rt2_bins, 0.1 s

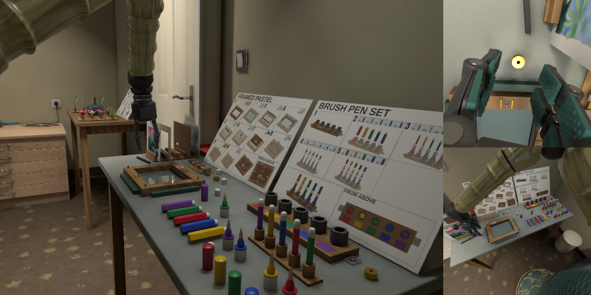R 689 204 887, 7 -4 -100, 92 -38 8, 46. Camera 161 -872 1124, 61 76 -21, 78 -62 2

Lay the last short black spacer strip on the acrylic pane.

0 131 143 129 127 127 150 149
